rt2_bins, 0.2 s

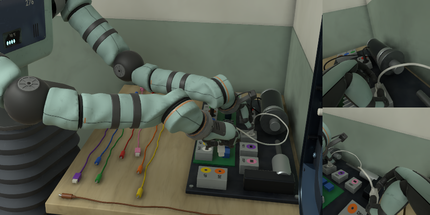R 623 13 976, -14 52 -85, 92 38 8, 6, tips 14 26 90, 15 50 92, 5 38 53. L 633 295 906, 51 16 -84, 26 -97 -2, 12, tips 15 -22 90, 15 -56 92, 6 -37 56. Base. Camera 875 -904 1484, -37 84 -40, 91 41 1

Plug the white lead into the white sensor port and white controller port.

0 128 128 128 128 128 128 255 128 128 128 128 128 128 128 128 128 128 128 131 120 149 128 221 128 128 128 128 128 128 128 128 130 128 128 128
